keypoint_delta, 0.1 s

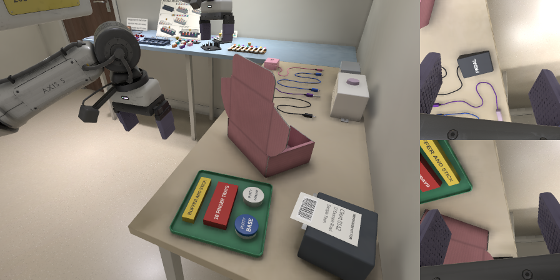R -140 279 448, 14 99 7, -88 9 46, 94. L 17 185 846, -1 99 -16, -67 11 73, 94. Base. Camera 464, -1 58 81, 100 2 0

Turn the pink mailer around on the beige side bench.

R501499498500501501500500501 L501499498 B553503471
